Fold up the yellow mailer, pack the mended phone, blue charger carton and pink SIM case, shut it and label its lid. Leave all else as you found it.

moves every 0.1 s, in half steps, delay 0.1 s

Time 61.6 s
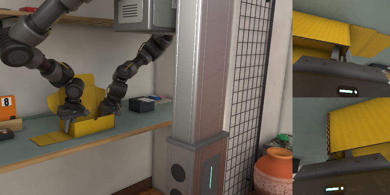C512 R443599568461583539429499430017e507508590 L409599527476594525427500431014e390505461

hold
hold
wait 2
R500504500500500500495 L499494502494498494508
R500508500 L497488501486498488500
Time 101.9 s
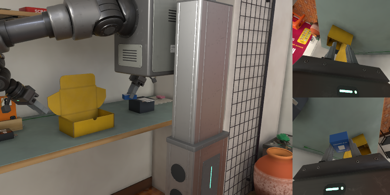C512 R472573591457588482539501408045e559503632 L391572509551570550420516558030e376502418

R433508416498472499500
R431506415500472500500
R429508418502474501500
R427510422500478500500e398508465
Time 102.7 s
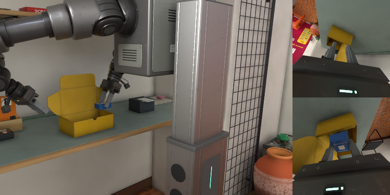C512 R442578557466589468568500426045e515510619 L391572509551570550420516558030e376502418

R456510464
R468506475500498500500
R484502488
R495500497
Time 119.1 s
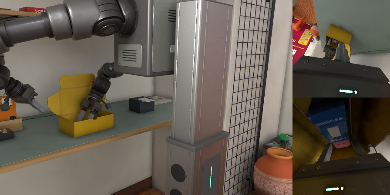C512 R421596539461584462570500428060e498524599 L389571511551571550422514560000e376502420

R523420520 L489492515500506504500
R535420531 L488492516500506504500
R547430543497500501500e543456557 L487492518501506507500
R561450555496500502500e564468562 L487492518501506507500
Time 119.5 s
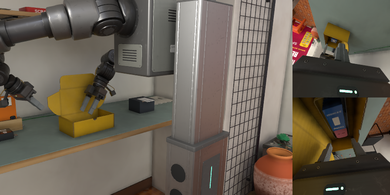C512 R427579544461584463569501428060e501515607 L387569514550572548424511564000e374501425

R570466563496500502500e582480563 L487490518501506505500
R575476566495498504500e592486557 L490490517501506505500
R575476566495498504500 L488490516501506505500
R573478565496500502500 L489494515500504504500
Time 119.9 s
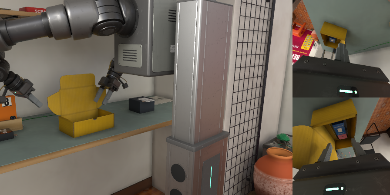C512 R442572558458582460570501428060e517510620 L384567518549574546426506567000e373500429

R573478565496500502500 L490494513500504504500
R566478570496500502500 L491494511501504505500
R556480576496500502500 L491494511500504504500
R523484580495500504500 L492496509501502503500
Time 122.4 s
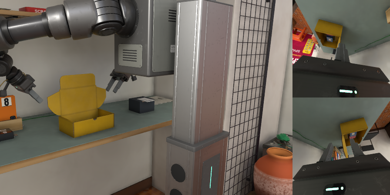C512 R449565591455577454570499429046e541502630 L382565526547576544430502571000e371499437

R486500485500502500468 L515498513
R489500487 L514500512
R492500491 L511500509
R502500488 L514500499
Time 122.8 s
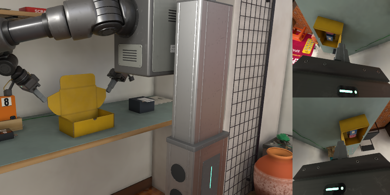C512 R445565588455577455570499428000e537503630 L385565529547577544430502571000e371500439

R511498481499500502500 L520498489
R516498472495498504500 L527498485504500498500
R516498468493498508500 L531498483506500494500
R513498461490500510500 L537500487510502490500
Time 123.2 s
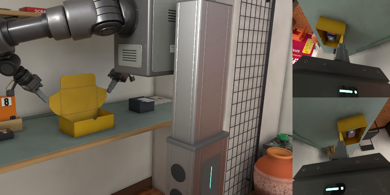C512 R447565585454576454570498428000e539504630 L389565527547576545429501571000e372501436

R505498455488500514500 L543500493512502486500
R496500450487500515500 L549498503515500486500
R490500448485500514500 L551500508515500486500
R482500451485500514500 L550500517516500484500
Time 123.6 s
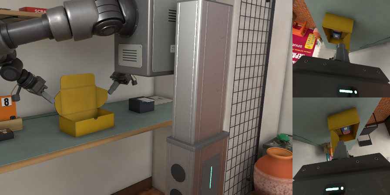C512 R449565576448568449570499428000e544510629 L397565525553568551430502571000e374504429

R474502453485500514500e496534486 L548500525516500484500
R471502463490500510500 L539502529510500490500
R470502471 L529502530
R470500480 L522500531
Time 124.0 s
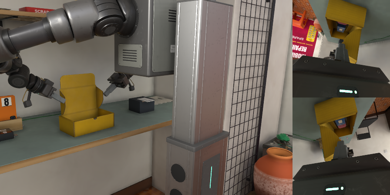C512 R444565567442558442570498428000e543517626 L407565529559557557430501571000e375509429

R473500487 L515500527
R490500494
R506500501 L496500495
R531500515 L483498469e499482474
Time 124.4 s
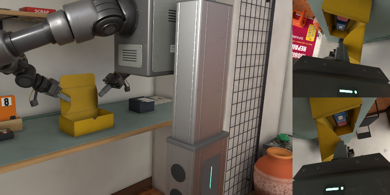C512 R439565564442557442570498428000e538518624 L410565534559557557430501571000e375511433

R548498529 L471498454
R547498543 L460500454
R539500552 L447502463
R527502554 L445502475
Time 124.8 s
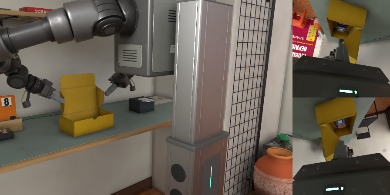C512 R447565569442558442570499428000e547516627 L404565526559557557430501571000e375507426

R515502550 L449500485
R507500532 L467500493
hold
hold
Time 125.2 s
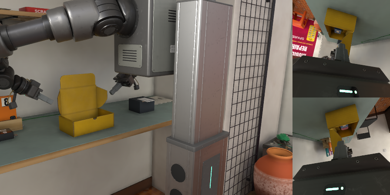C512 R451565579442557442570498428000e553514628 L394565523559557557430501571000e375505425

R500500500
R497500505500500500540 L498500503500500500540
R487496523502500501540 L483496522500502500540
R474492541502502501540 L468492544500502500540
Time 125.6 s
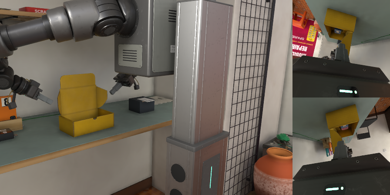C512 R451565580442557442570498428000e553514628 L394565523559557557430501571003e375505426

R466494543500502500540e473484503 L464494551500502500540
R463498532500500500530e465488501 L470498545
R464498507e467496497 L489500535
R469500482e469504494 L510500527
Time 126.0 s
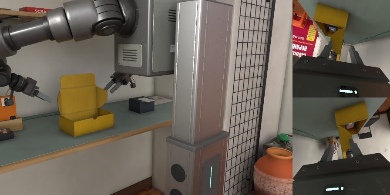C512 R445564588441557443569499428056e548511629 L387564532560557556431501572058e373506437

R474500473e473506494 L523498520
R477500471e478506494 L528498520
R480500470 L536500521
R479498468 L543500522
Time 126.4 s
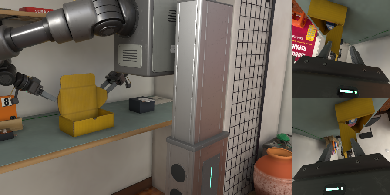C512 R439564583441558443569499428057e541512627 L391564537560557556431501572058e373507441

R473498462 L545500526
R470498460 L541498528
R480500475 L528498520
R492502491
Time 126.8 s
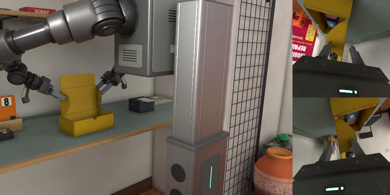C512 R433564575442558443569499428057e535514625 L400564543560557556431501572058e373510443

hold
hold
R491500492499500502460 L509500508502498501460
R483500486501500503460 L514502515502498501460
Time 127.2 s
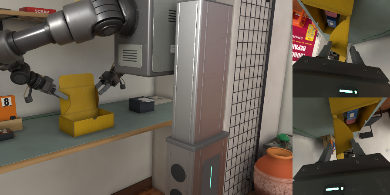C512 R432564574442558443569499428057e534515625 L401564544560557556431501572058e374511444

R482500487502500501460 L512502516502498501460
R486500497 L505500515500498500464
R490500501500500500464 L501500510500500500500
R496500502
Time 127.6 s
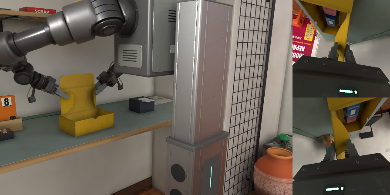C512 R429564572441557443570500428030e531515624 L403564546559557557430500571018e374512445

R499500502 L498498503
hold
hold
hold
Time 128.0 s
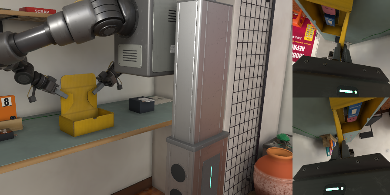C512 R428564573441557443570500429007e530515624 L403564547559557557430500572007e374512446

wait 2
R500500500500502500540 L501500498500500500523
R500500500500502500540
R500500500500500500540
R500500500500500500527 L500500500
hold
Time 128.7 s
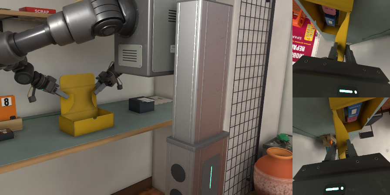C512 R428564573441557443570500428040e530515624 L403564547559557557430500572030e374512446

hold
R506498506 L494500494499500502500
R520496518499500502500 L480498482
R533494535498500503500 L465498469496498502500
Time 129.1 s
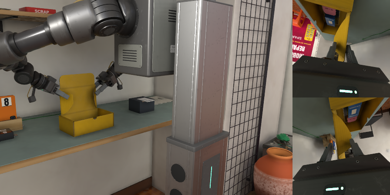C512 R429564573441557443570500428052e531515624 L402564547559557557430500572030e374512446

R545494546495500504500 L453498457495498504500e493470473
R546480545492504509500 L451514465489500507500
R537458532489510519500 L455542486480502511500
R523440516486514524500 L467564506473502515500
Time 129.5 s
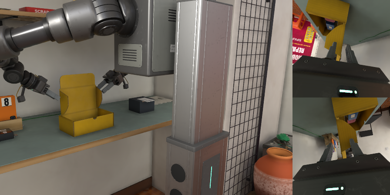C512 R437561581438553442569501427052e542514627 L393564539556562555430501571030e373507442

R511432501485516526500 L476570521472502516500
R500428491486518529500e553518496 L482564524475502516500
R492426486486520529500 L486554520479502513500
R476430482484522528500 L492540514483500509500
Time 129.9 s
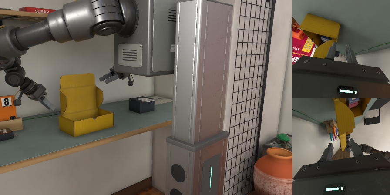C512 R440548583423534446559505419052e556518627 L387578542550576541431507572030e372507457

R450438478485522526500 L494528510487500506500
R426448476486520524500 L495518504
R408458475486520520500
R409472478488518516500 L498502499
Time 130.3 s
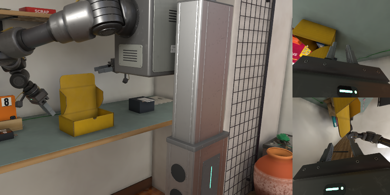C512 R431534579411513456545506411052e554526623 L386585545546582533430511571030e374507467

R421482478490516513500
R442498485494512510500
R469518494497506505500
R489524499
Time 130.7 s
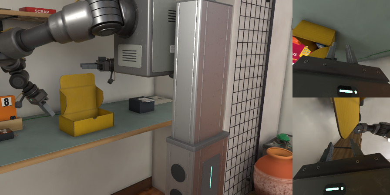C512 R414530574406501466534504406052e540535615 L385585544546582533430511571030e374507467

hold
R500504500
hold
hold
hold
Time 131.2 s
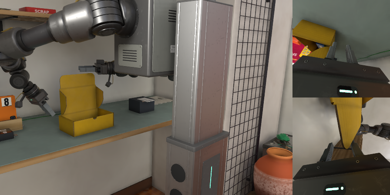C512 R412533574406500467533503406052e539537613 L386585545546582533430511571030e374507467

R496510502e496498500 L500500500500500500470
R493518505e495500497
R497514501e499502497
R507506492
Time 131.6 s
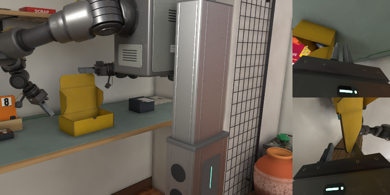C512 R411535575406500467533503406052e538537613 L386585545546582533430511571005e374507467

R517508482502500501500
R523510476503500502500
R526516471505500503500
R529524470509500505500 L497502501
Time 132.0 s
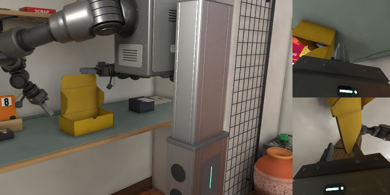C512 R415535571406499467533505406052e541538612 L386585544546582533430511571000e374507467

R529538470510500506500 L497502501
R525550473512500507500
R516560479513496505500
R507548488512492507500
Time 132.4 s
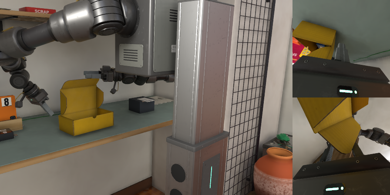C512 R421541565406496466533511406052e546543609 L386585544546582533430510571000e374507467

R503540490510488506500
R503534490511484504500
R502532492511482497500
R499530495511480488500
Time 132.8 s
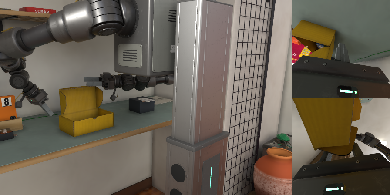C512 R422548562410495457542519411052e546545608 L386585544546582533430511571000e374507467

R496522500510484483500
R496514502508490482500
R498512499509492480500
R498510499509490480500
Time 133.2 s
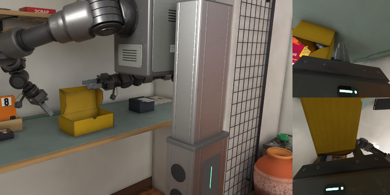C512 R421552562415508448553518417052e542539612 L385585545546582533430511571000e374507467

R498508499508490482500 L502502501
R498510499507492479500e474460522 L501506503
R498510496506492478500 L501506503
R499508495506490478500 L502506504
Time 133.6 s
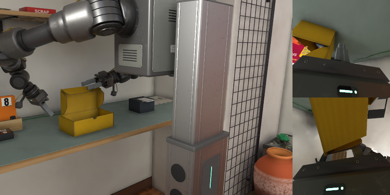C512 R421553561421523443561514422052e538531617 L386586545546582533430511571000e374508467

R501510494505490480500 L506506506499500502500
R501510494503492479500 L508508507
R501510494503492479500 L508508507499500502500
R501510494504492481500 L507506508
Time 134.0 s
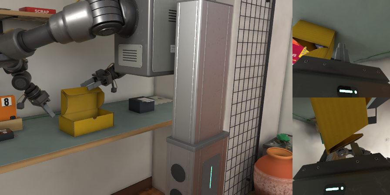C512 R421554560429535439567506426052e532524619 L387587546546583533430510571000e374508468

R500508496501494489500 L503504506499500502500
hold
hold
hold
R512518486500500488500 L513508514499500502500
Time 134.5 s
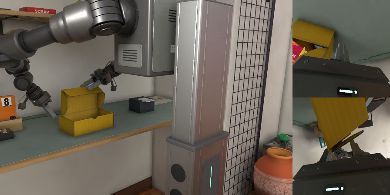C512 R422555559434540436570502429052e528521620 L388588547545583532430510571000e375509469

R524530474496500479500 L529516530500500504500
R526536471498500480500 L551520548497500505500
R524538474504500489500 L566520558494500506500
R524538474515500497500 L577518562
